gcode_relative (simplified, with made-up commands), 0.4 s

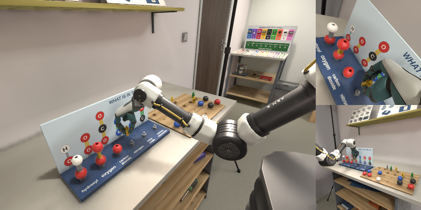R 589 -265 111, 0 0 -100, 100 9 0, 11, tips 15 33 124, 25 58 125, 6 59 124, -10 42 56, -22 42 51. Base. Camera 280 228 520, 29 -84 -46, -95 -32 -2

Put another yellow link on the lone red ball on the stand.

G91 G1 X15.3 Y42.5 Z-0.8 A0.0 B0.2 C1.2 S0.0
